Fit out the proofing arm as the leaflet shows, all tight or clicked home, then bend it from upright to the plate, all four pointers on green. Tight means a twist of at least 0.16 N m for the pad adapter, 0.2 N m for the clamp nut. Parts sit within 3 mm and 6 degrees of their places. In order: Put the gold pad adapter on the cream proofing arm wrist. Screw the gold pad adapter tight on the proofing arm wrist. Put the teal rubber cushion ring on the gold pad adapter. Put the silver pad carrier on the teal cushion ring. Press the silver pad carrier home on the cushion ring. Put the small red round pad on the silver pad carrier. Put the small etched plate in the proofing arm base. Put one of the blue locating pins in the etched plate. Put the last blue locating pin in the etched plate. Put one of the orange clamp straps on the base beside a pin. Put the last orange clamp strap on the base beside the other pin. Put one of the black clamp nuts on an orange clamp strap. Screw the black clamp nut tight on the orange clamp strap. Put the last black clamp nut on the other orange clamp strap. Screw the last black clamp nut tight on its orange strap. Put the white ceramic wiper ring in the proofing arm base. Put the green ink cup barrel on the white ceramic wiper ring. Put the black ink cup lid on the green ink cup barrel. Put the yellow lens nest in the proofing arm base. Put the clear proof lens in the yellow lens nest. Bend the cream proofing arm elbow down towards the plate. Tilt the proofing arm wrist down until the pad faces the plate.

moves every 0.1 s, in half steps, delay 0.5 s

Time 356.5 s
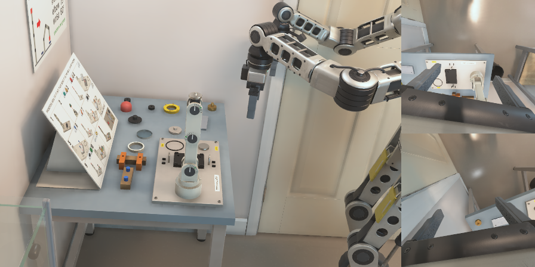C531 R578683682500600500479500402110e644655694 L546664564500600500479500402110e595620513

hold
B503500503
B510500512
B521500525
R497502498 L497502498 B531501538
B540502549
L499502497 B548503557
R498500499 B554503565
L499502497 B558504571
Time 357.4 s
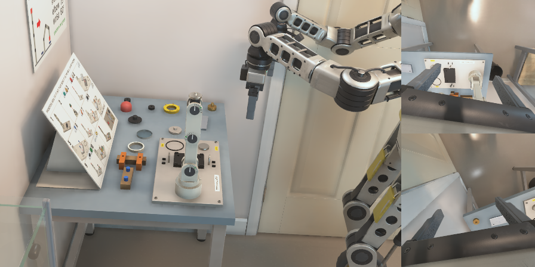C531 R574683680500600500481500402110e641655694 L544664562500600500481500402110e595620512

R499500497 B561504575
R499500497 B563504576
B562504575
B560504572
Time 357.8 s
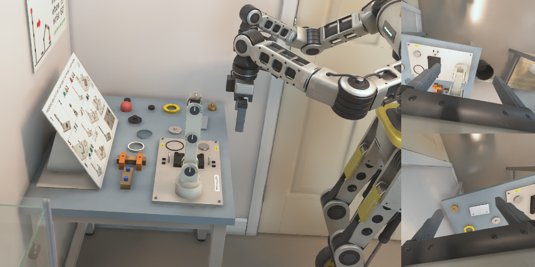C531 R543683663500600500497500400110e611655688 L532664542500600500497500400110e591620502

B556504568
B550503562
B543503553
B535502542
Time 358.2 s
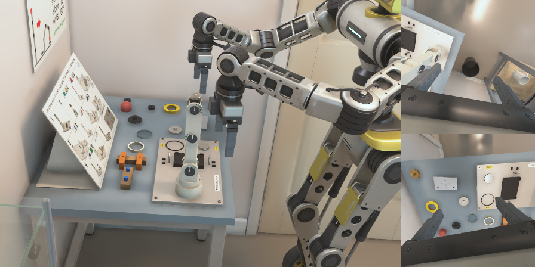C531 R504683631500600500520500402110e565655671 L521664510500600500520500402110e588620485

R502498504 L499498502 B525501531
B515500519
hold
R501498503 L501498503
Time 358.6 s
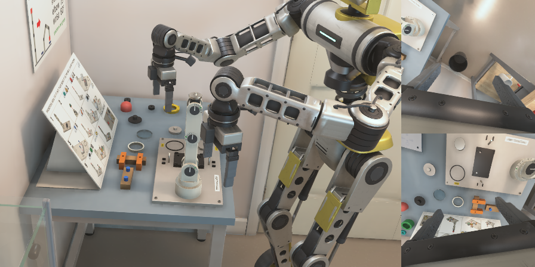C531 R477683596500600500539500408110e527655647 L518664481500600500539500408110e588620470

hold
hold
hold
R497488505e493490508 L500488500
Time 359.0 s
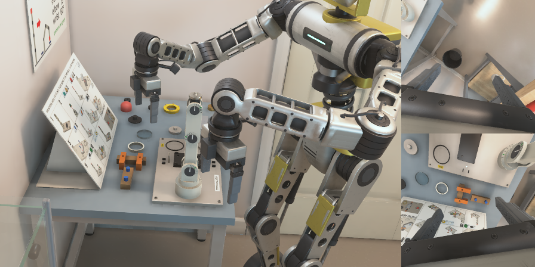C531 R468683581500600500546500411110e511655632 L518664469500600500546500411110e589620462

R496474511e485474519 L500470500
R491450520e473452531 L500448500
R484428528e466434538 L500436500e493464500
R481412533e465418540 L499444502e496460500
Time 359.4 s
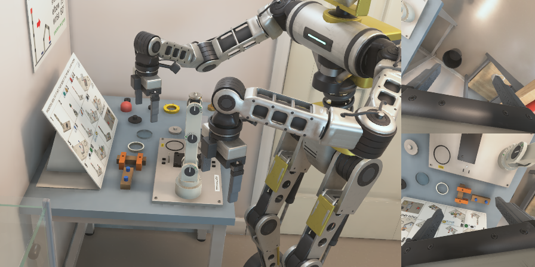C531 R468683582500600500546500411110e511655633 L518664470500600500546500411110e589620462

R481404537e470410540 L500462500e497470501
R480402539e476406537 L500482500
R480404539e484408532
R482410536e489414524
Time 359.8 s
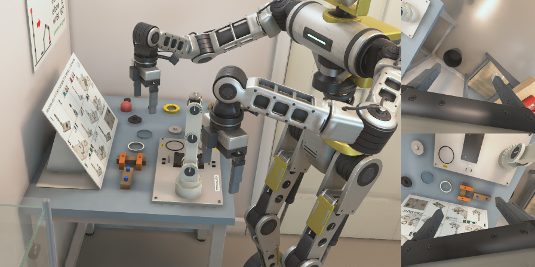C531 R466673586500600500546500411110e506646639 L518654470500600500546500411110e588615462

R485420530e495424520
R487442523e499444513
R492466514e500468507
R497486505e501486503
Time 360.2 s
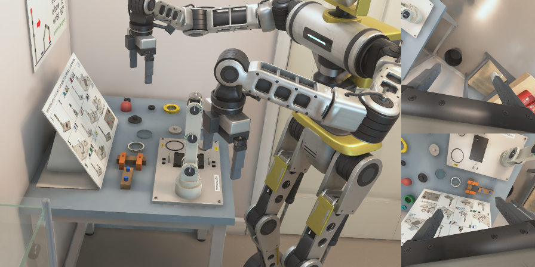C531 R462654593500600500546500411110e501631645 L518649470500600500546500411110e587611462

R499496502
hold
hold
hold
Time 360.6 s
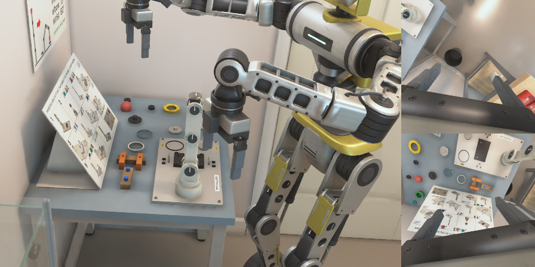C531 R459638599500600500546500411110e500613650 L518649470500600500546500411110e587611462

B499500504
B499500511
B500500520
L501500498 B500500529
R499500497 B500500537
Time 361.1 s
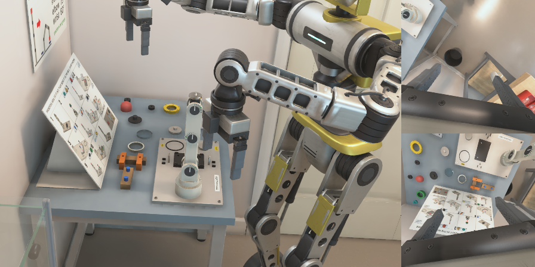C531 R459638599500600500546500411110e500613650 L518649470500600500546500411110e587611462

L503500499 B500500544
L503500499 B500500550
R499500497 B500500556
B500500563
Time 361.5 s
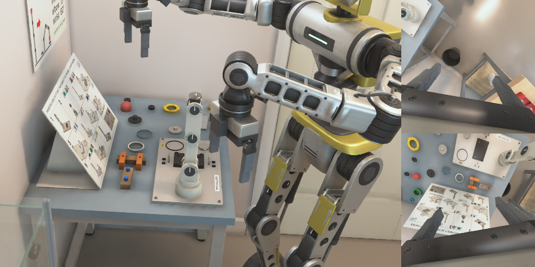C531 R458638593500600500550500413110e498613647 L523649466500600500550500413110e591611462

B500500568
L503500499 B500500572
B500500576
B500500579
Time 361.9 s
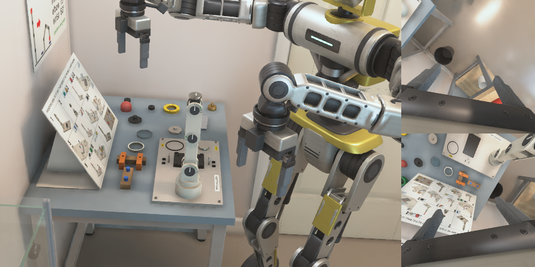C531 R459638568500600500563500423110e489613627 L543649454500600500563500423110e613611461

B500500581
B500500582
B500500582
B500500581
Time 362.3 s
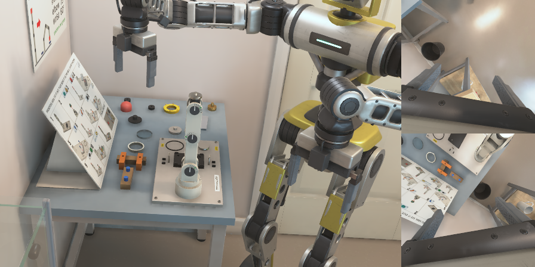C531 R464638540500600500577500436110e484613607 L569649444500600500577500436110e633611463

B500500580
B500500577
B500500574
R500500500 B500500571
